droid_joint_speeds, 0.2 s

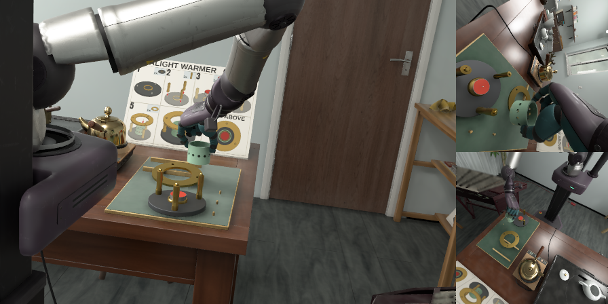R joints 65 68 58 92 -11 28 -120, 605 -128 920, 52 -9 -85, 17 98 0, 33, tips 15 13 124, 15 79 126, 6 45 63, -10 43 56, -22 42 50. Torso joints 738. Camera -585 -377 1271, 95 14 -28, 18 -98 11

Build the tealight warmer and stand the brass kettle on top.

[0.33, -0.02, 0.14, 0.35, -0.08, 0.25, -0.26, 0.81, 0.000, 0.000, 0.000, 0.000, 0.000, 0.000, 0.000, 0.000, 0.000, 0.000, 0.000, 0.000, 0.000, 0.000, 0.000, 0.000]
